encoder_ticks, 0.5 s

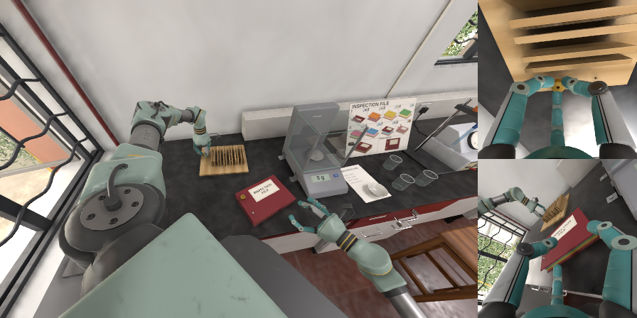R joints 35 27 -65 94 -71 26 -93, 466 89 979, 20 97 -15, 16 -19 -97, 69, tips 0 -8 147, 53 28 147, -51 30 147. L joints 79 66 -115 50 -90 71 -147, 437 652 908, 0 0 -100, -30 -95 0, 16, tips 0 16 146, 13 -7 146, -14 -9 146. Torso joints 494. Base. Head 43 45. Camera 86 58 1531, 51 48 -71, 68 -73 0
2447,2360,1313,3120,1240,2344,994,69,0,-8,147,53,28,147,-51,30,147,2952,2795,735,2619,1030,2861,378,16,0,16,146,13,-7,146,-14,-9,146,494,0,0,2048,2537,2561

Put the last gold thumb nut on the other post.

2452,2364,1309,3126,1237,2339,1006,69,0,-8,147,53,28,147,-51,30,147,3121,2864,653,2814,928,2913,676,1,0,7,142,1,-1,140,-1,0,139,491,0,0,2048,2537,2561
